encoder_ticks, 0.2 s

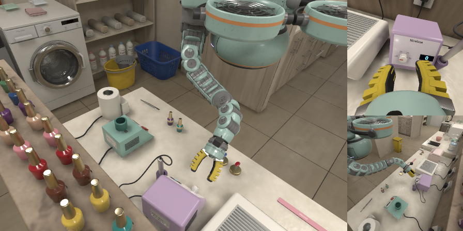R joints -76 15 -24 12 -77 -22 -142, 230 560 92, 48 68 -55, 88 -40 27, 44. Torso joints 542. Camera 354 1017 732, -3 -76 -65, -100 0 5
1184,2224,1779,2181,1173,1794,436,44,542

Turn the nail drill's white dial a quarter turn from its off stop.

1204,2238,1777,2165,1208,1790,444,42,542
